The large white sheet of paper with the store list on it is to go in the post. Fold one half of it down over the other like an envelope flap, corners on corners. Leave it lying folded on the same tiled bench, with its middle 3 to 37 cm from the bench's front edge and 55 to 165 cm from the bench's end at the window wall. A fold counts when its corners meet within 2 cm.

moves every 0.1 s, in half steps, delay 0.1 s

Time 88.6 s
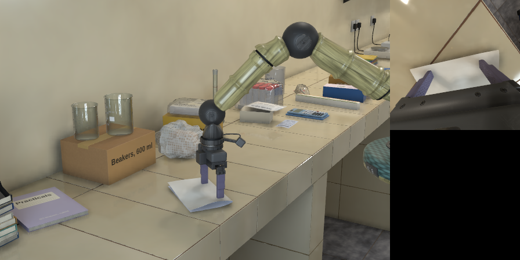C516 R512650624500600500536500407110e572542623

hold
R500498500
R500498500
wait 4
R500498500
R500496500
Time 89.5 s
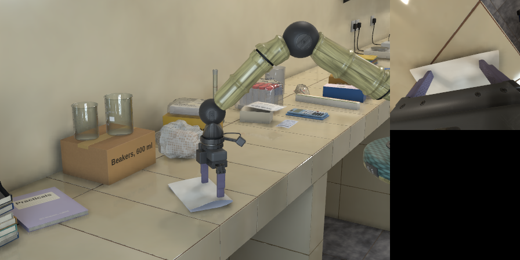C516 R512650624500600500536500407110e572542623

hold
R498496500
R498496500
R500496500
hold
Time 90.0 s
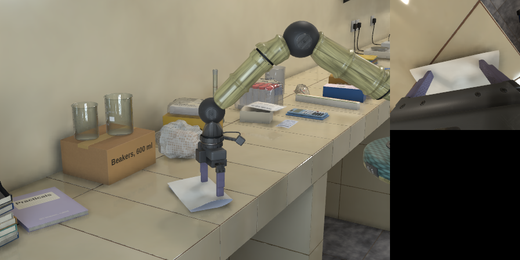C516 R511649624500600500536500407110e572542623

R500498500
hold
R500498500
hold
hold
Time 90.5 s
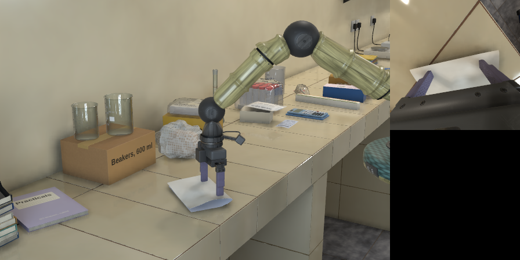C516 R511649624500600500536500407110e572541623

hold
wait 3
R502506500
R502514500
R502516500
R502516500
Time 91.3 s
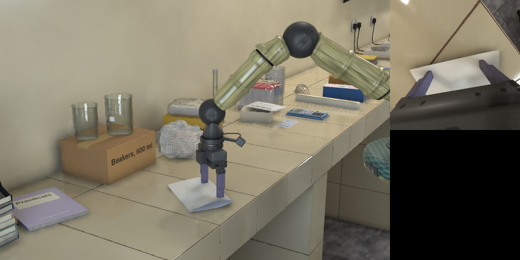C516 R512651623500600500536500407110e571542623

R502514500
R500512500
R500510500
R500514500
hold
